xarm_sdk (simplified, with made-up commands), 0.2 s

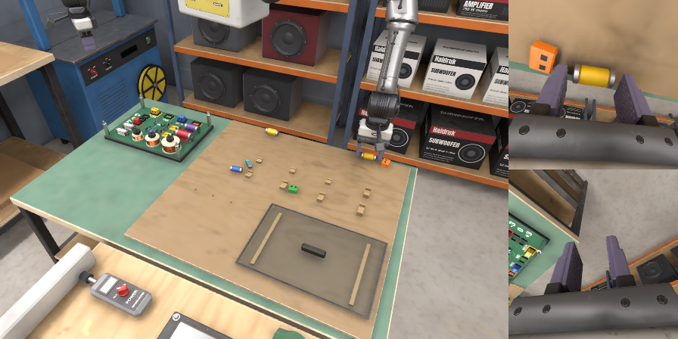R 360 -360 228, 0 0 -100, -38 -93 -1, 32. L 92 674 37, -1 0 -100, 30 -95 0, 58. Base. Camera 1029 918 744, -60 -46 -66, -60 80 0
right.set_servo_cartesian([360.2, -360.3, 228.3, -179.7, -0.1, -22.1])
right.set_gripper_position(287)
left.set_servo_cartesian([91.6, 674.1, 37.4, -179.9, 0.4, 17.4])
left.set_gripper_position(523)
base.move(0.0, 0.0, 0.0)

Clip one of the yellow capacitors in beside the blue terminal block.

right.set_servo_cartesian([360.0, -360.3, 228.3, -179.7, -0.1, -22.1])
left.set_servo_cartesian([91.5, 674.2, 37.5, -179.9, 0.4, 17.3])
left.set_gripper_position(161)
base.move(0.0, 0.1, 0.0)
